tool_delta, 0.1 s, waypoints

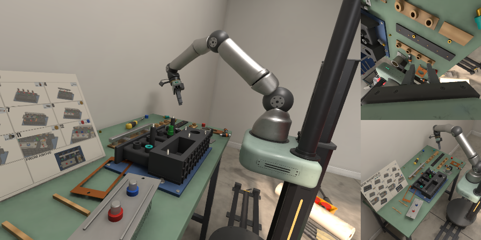R 20 171 1063, 34 84 -42, 0 45 90, 30. Base. Camera 311, 3 26 97, 99 -12 0

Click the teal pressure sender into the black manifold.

R512541491498538473500 B500501500
